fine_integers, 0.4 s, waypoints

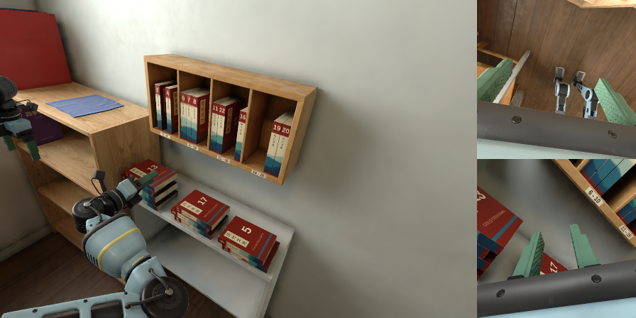R 613 -187 208, 99 -13 1, -8 -56 82, 36. L 505 249 222, 0 0 -100, 0 -100 0, 110. Base. Camera 128 -628 685, 82 25 -52, 36 -93 12
61268,-18701,20799,16531,7339,15492,3607,50486,24863,22248,31415,5,8,11000,0,0,0

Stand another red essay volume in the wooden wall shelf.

59812,-15063,12551,13230,10706,11815,3607,50495,24864,22202,31415,4,2,11000,4,-6,0
